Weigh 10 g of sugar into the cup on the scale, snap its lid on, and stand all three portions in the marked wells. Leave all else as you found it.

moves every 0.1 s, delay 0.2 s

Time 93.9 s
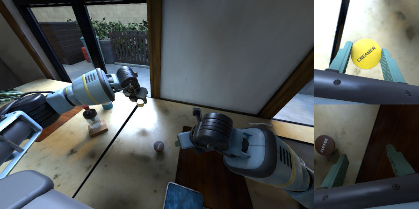C539 R524605311488591541596500527068e596582259 L479595372512588545596500473050e407558308 E517539

R461502501500491501500
R475501501500495501500
R489501501
R497500500500499500500
hold
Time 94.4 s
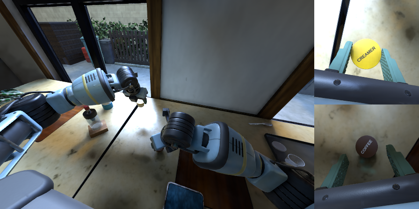C539 R506606312483591538592500540068e584582265 L479595372513588545596500473050e407558308 E517539

hold
R500503501
R500507503
R499512505
R499516507
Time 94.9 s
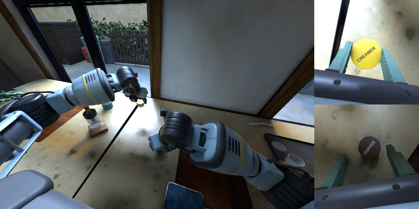C539 R505607313483591538591500541068e583583265 L479595372513588545596500473050e407558308 E517539

R498519506
R499520506
R499518504
R499515503
R499511502
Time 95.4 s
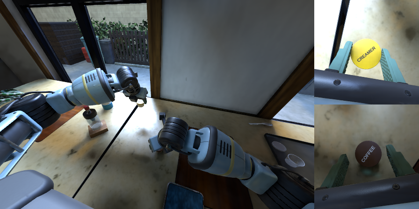C539 R505617316483591538591500541068e583586263 L479595372513588545596500473050e407558308 E517539

R499507501
hold
hold
R500500500500500500479
hold
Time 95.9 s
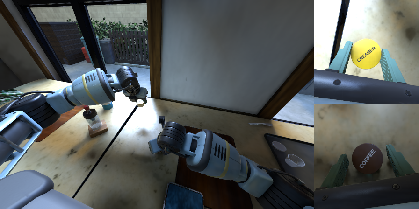C539 R504620316483591538591500541068e582588262 L479595372513588545596500473050e407558308 E517539

hold
hold
hold
hold
R500495500500500500495
R502490500
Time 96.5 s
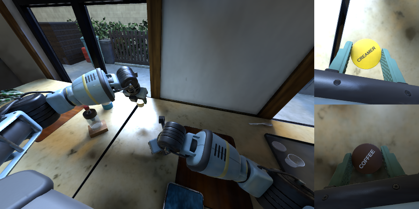C539 R504620316483591538591500541050e582588262 L479595372513588545596500473050e407558308 E517539

R510483497e511490502
R520478494500501500500
R532477490
R541480487500501500500
R546481485500502500500
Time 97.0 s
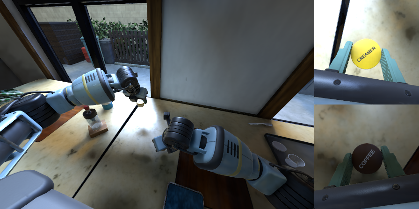C539 R513611314483591539592500540050e590583262 L479595372513588545596500473050e407558308 E517539

R547481485
R546481485
R546481485500501500500
R546482486500502500500
R543483487499502499500
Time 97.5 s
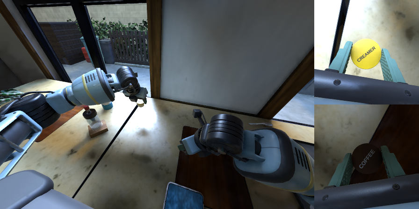C539 R538600306484590540593500538050e611579250 L479595372513588545596500473050e407558308 E517539

R533487490
R520492494
R509497497
R502499499
hold
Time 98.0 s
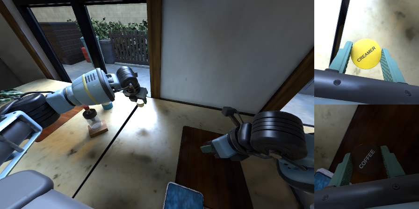C539 R553594301485591539593500536050e621575240 L479595372513588545596500473050e407558308 E517539

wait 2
B499498499
B499496497
B499493494
B498490492
B498487490
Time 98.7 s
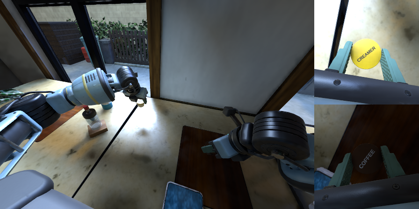C539 R553594301485591539593500536050e622575240 L479595372513588545596500473050e408558308 E517539

B497484488
B497481486
B496479484
B496477481
B495474480
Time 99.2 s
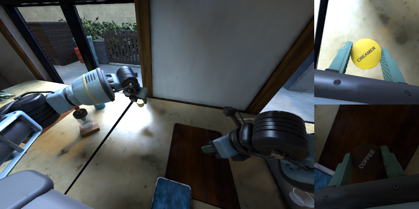C539 R553594301485591539593500536050e621575240 L479595372513588545596500473050e407558308 E517539

B495472478
B495470477
B494468475
B493466474
B493465473
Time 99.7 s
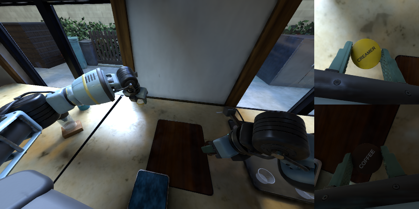C539 R553594301485591539593500536050e623575238 L479595372513588545596500473050e410558308 E517539

B493464472
B493463471
B493462470
B493461470
B493460470
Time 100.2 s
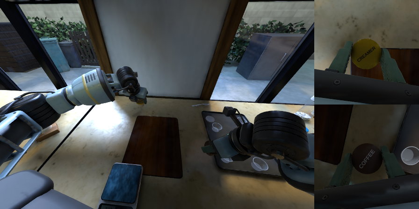C539 R553594301485591539593500536050e624575238 L479595372513588545596500473050e410558308 E517539

B492460469
B492460469
B492461469
B493461470
B493462470
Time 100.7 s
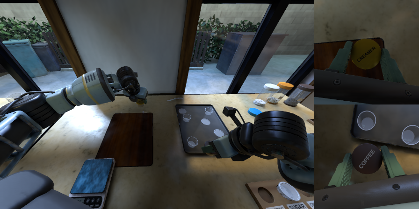C539 R553594301485591539593500536050e624575238 L479595372512588545596500473050e410558308 E517539

B493463471
B493464472
B493465473
B494466474
B494468476
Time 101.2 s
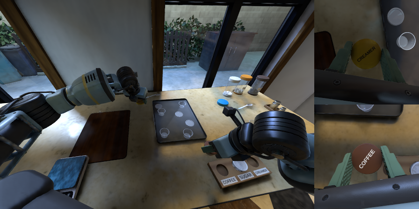C539 R553594301485591539593500536050e621575240 L479595372512588545596500473050e407558308 E517539

B495470477
B495473478
B495475480
B496477482
B496479484
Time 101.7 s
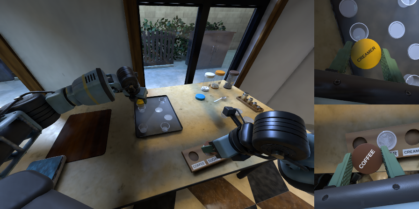C539 R553595301485591539593500536050e623575239 L479595372512588545596500473050e409558308 E517539

B497482486
B497485489
B498488491
B499491493
B499493495
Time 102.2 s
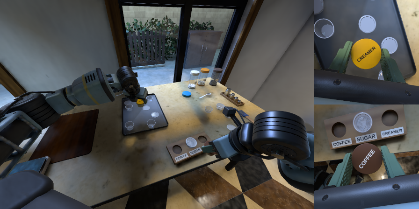C539 R553594301485591539593500536050e621575240 L479595372512588545596500473050e407558308 E517539

B499496497
hold
hold
hold
hold
